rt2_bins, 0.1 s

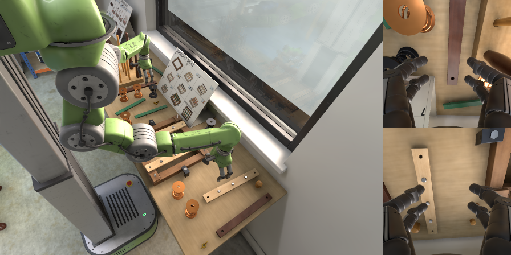R 450 -321 106, 1 1 -100, 7 100 1, 75, tips 19 -45 146, 18 46 147, -18 46 146, -18 -46 146. L 475 467 73, -1 0 -100, -1 100 0, 66, tips 18 41 147, 18 -41 147, -18 -41 147, -18 41 147. Base. Camera 36 -610 911, 42 51 -75, 83 -55 9

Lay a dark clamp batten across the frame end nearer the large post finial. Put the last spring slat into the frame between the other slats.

0 128 116 120 128 128 128 101 128 128 128 128 128 128 128 128 128 128 128 128 128 128 126 128 128 128 122 128 128 128 128 128 128 128 128 128 128 128 128 128 128 128
